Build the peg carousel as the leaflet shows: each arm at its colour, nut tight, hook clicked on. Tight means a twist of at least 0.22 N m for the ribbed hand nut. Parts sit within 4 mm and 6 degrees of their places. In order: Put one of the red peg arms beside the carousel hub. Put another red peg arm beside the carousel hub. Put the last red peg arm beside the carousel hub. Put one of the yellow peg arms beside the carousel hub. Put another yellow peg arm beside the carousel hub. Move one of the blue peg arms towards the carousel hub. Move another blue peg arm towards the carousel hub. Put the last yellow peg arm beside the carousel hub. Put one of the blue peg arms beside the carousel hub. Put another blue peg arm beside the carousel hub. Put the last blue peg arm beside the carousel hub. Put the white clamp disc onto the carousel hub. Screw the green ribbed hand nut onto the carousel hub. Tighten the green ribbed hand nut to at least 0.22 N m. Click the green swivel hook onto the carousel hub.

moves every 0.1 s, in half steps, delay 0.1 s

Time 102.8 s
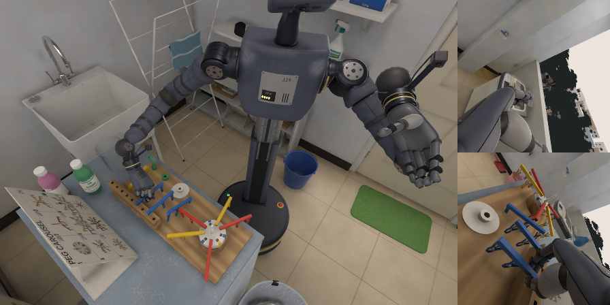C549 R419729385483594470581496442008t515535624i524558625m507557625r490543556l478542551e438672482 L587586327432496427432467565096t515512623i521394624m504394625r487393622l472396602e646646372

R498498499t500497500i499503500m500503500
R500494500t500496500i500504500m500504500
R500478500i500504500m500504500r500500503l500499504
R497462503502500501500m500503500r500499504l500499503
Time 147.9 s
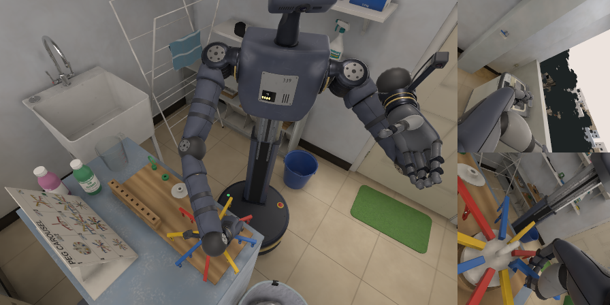C549 R509725344520598499524496597007t515535624i523556625m506556625r490543556l478542551e474658391 L588587326432496427432466565096t515512623i521394624m504394625r487393622l472396602e646646372

R498502499498500499500
hold
hold
R500508500
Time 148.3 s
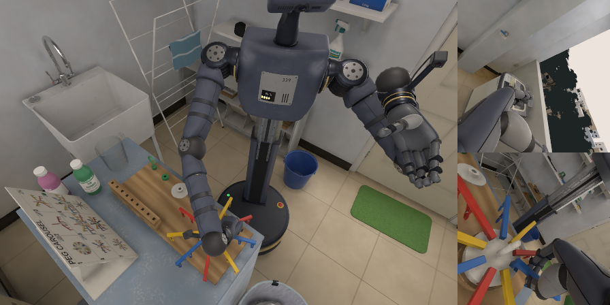C549 R508725344520598499524496597007t515535624i523556625m506556625r490543556l478542551e474658390 L587586327432496427432467565096t515512623i521394624m504394625r487393622l472396602e646646372

R500514500
R500516500
R500514500
R499510502
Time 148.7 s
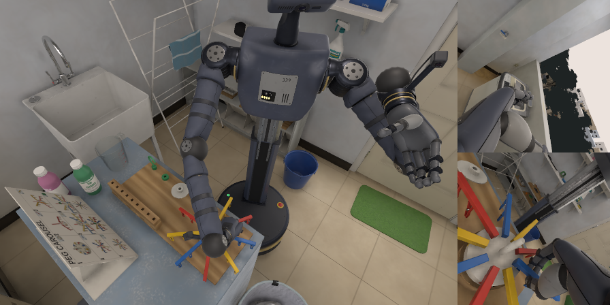C549 R508728344520598499524496597007t515535624i523556625m506556625r490543556l478542551e476658390 L587586327432496427432467565096t515512623i521394624m504394625r487393622l472396602e646646372

hold
R500500500
hold
Rt502516495i499491497m500491496
Rt500505499i500497499m500497499
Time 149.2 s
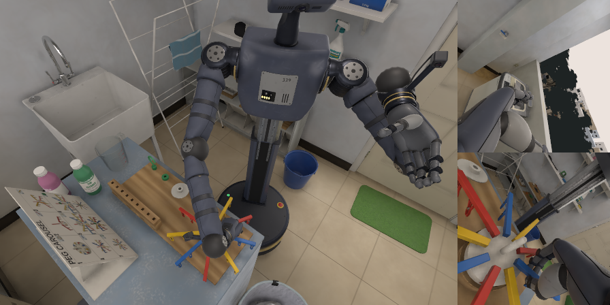C549 R509729344520598499524496597007t515535624i523556625m506556625r490543556l478542551e477658390 L587586327432496427432467565096t515512623i521394624m504394625r487393622l472396602e646646372

R500500500501500502500t500499500i500501500m500501500
Rt500498500i499502500m499502500
R500498500t500497500i499503500m500503500
R500496500t500497500i500504500m500504500
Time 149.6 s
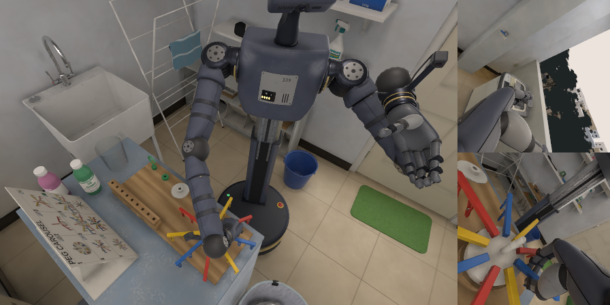C549 R509729344519598499524496597011t515532624i523558625m506558626r490543556l478542551e477658390 L587586326432496427432466565096t515512623i521394624m504394625r487393622l472396602e646646372

R500492500499500502500t500489500i500513500m500513500r500498504l500499502
R500472500t500491500i501512500m500512500l500498505
R498450501r500498507l500499504
R491426510498502501500r500500504e436476507
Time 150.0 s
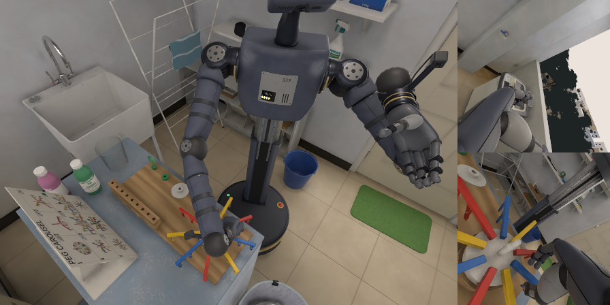C549 R509724344518598499524497597033t515523624i523571625m506571626r490541559l478540555e476658390 L587586326432496427432466565096t515512623i521394624m504394625r487393622l472396602e646646372

R479416523495506503500r500500502l500500502e412472518
R457440548490512507500r500500502e391490546
R438470570485516510500
R429494582484518512500r500500502l501500502
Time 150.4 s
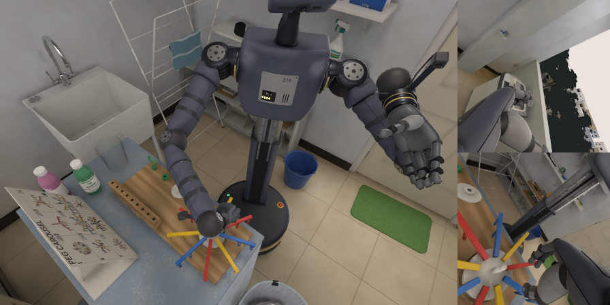C549 R502711351513599492530504595035t515522624i524572625m506572626r490541564l478540557e458654395 L588587326432496427432466565096t515512623i521394624m504394625r487393622l472396602e646646372

R426506583485518510500r500500502
R428516583489518509500
R429520582493518509500l500499501
R428526577498516508500
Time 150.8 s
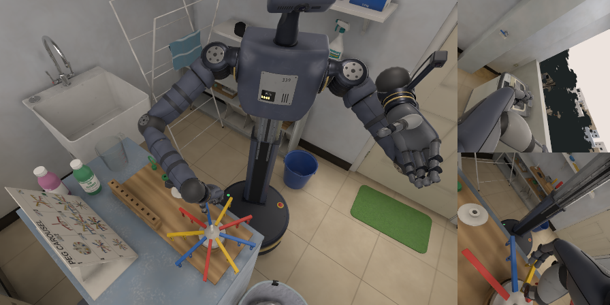C549 R486712368503598480541517589036t515522624i524572625m506572626r490541566l479540559e436655415 L587586327432496427432467565096t515512623i521394624m504394625r487393622l472396602e646646372

R426528577503514505500
R426530577508514502500
R428532575512514501500
R429536573515514500500
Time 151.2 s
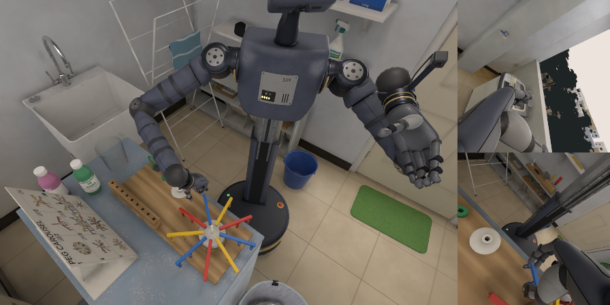C549 R470718384498598482551516585036t515522624i524572625m506572626r490541566l478539559e424652433 L587586327432496427432467565096t515512623i521394624m504394625r487393622l472396602e646646372

R430538571518514497500
R433538566520514495500
R439538560518512495500
R457532542513508498500
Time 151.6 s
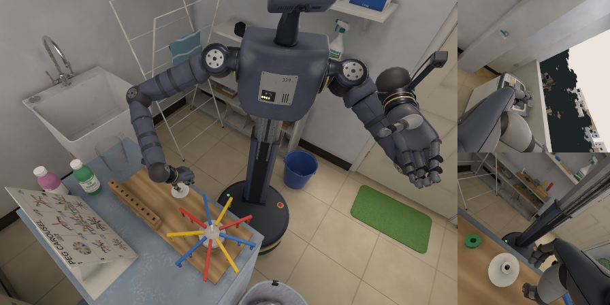C549 R456726400499600495559504580036t515522624i524572625m506572626r490541566l478539559e419648446 L587586327432496427432467565096t515512623i521394624m504394625r487393622l472396602e646646372

R476522524507504498500
R491512510
hold
hold
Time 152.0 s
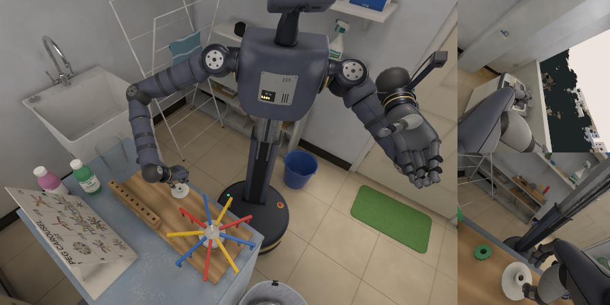C549 R451731405501600500562500579036t515522624i524572625m506572626r490541566l478539559e418648449 L587586327432496427432467565096t515512623i521394624m504394625r487393622l472396602e646646372

hold
R500522500502502501500
R502542501501502502500
R502544501
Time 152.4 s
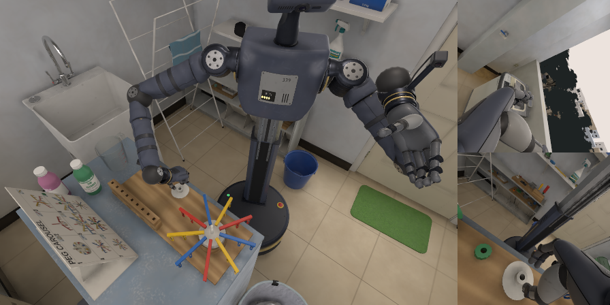C549 R451734405500600501562499578036t515522624i524572625m506572626r490541566l478539559e419649449 L587586327432496427432467565096t515512623i521394624m504394625r487393622l472396602e646646372

R502536501
R500530500
R500524500
R500514500
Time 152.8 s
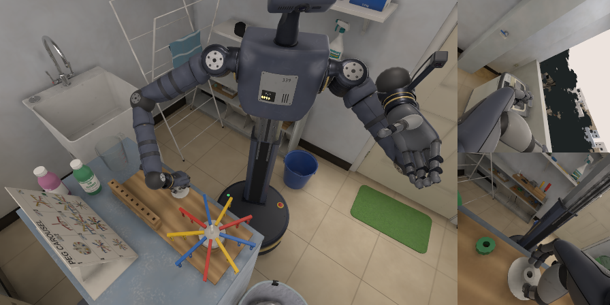C549 R451741405500600501562500578036t515522624i524572625m506572626r490541566l478539559e421653447 L587586326432496427432466565096t515512623i521394624m504394625r487393622l472396602e646646372

hold
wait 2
Rt500504500i500495500m500494499
hold
Rt500504500i500495500m500495500
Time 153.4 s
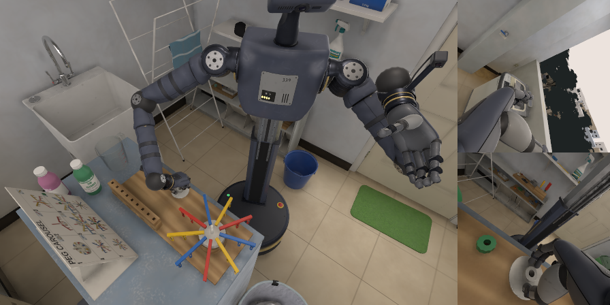C549 R451742405500600500562500578033t515523624i524571625m506571625r490541566l478539559e422654447 L587586326432496427432467565096t515512623i521394624m504394625r487393622l472396602e646646372

R500500500502500501500t500503500i500495500m500496500
Rt500503500i500495500m500496500
Rt500499500i500495500m500498500
R500496500t501504499i499498499m500499499
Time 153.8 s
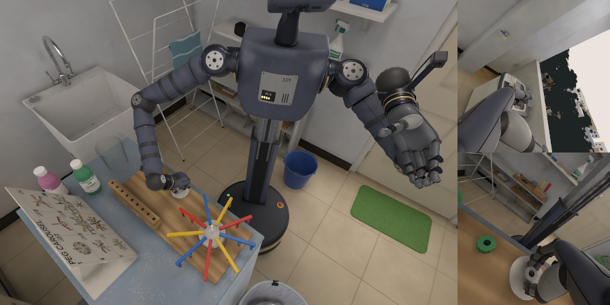C549 R451742405499600501562499578024t515526624i524565626m506565625r490541566l478539559e422654446 L587586327432496427432467565096t515512623i521394624m504394625r487393622l472396602e646646372

R500490500498500499500t501512497i499496498m500496498r500500498l501501498
R501474498t502520495i499493498m500492497r500500497
R506456493496502501500t502520495i499491498l501500497
R522442473491510504500i498490497m499490497r500500497l500500498
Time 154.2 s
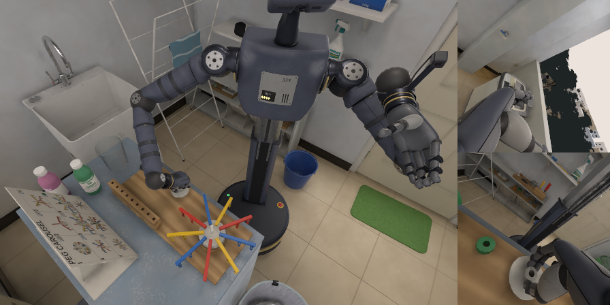C549 R451740405500600500562500578021t515528624i524564625m506564625r490541564l479540558e421653447 L587586326432496427432467565096t515512623i521394624m504394625r487393622l472396602e646646372

R539436453484516506500i498489497m499489496r500500497l500500498
R549438439480520505500r500500497l500500498
R552444434478522504500m500491496r500500497l501501498
R554450428479522500500
